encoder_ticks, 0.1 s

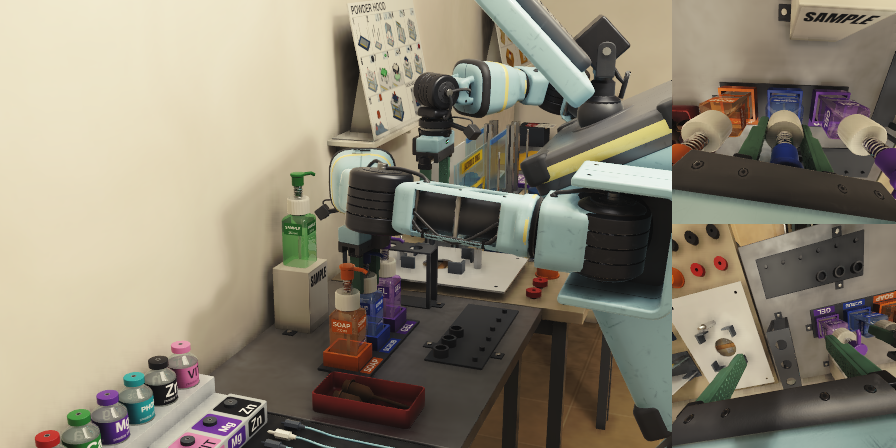R joints 144 55 -106 109 -73 92 -127, 468 -282 1036, 0 0 -100, 0 100 0, 110. L joints 120 1 -98 71 96 -83 -122, 530 -52 909, 0 -1 -100, -19 -98 1, 43. Torso joints 404. Base. Camera -62 1424 1491, 39 -88 -28, -92 -40 -2
3687,2674,847,3291,1217,3090,599,110,3415,2056,928,2854,3145,1109,662,43,404,0,0,2048

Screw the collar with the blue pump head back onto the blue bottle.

3686,2673,847,3290,1217,3090,599,110,3411,2055,932,2853,3137,1102,511,36,404,0,0,2048
